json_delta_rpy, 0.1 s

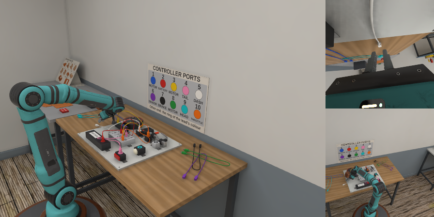R 478 173 59, -5 74 -67, -100 -7 0, 19. Base. Camera -463 -1189 725, 72 61 -33, 66 -75 3

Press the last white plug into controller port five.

{"arm": {"position": {"x": -0.1, "y": 0.3, "z": -0.6}}}
